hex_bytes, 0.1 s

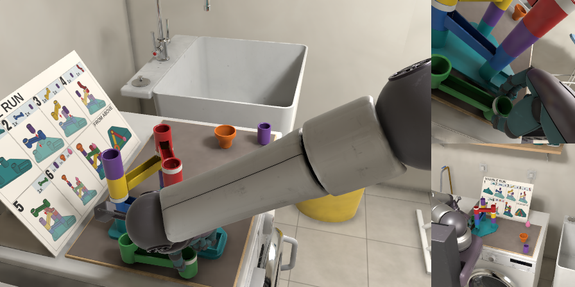R -65 597 498, 0 100 0, 32 0 95, 27, tips 15 26 124, 24 67 125, 6 69 125, -10 40 61, -21 40 56. Base. Camera 1505, -1 57 82, 100 2 0

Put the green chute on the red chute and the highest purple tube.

8167EE7A77FC7FC7C7DF38008008008008008008008008008017FF7EA800800800800800800
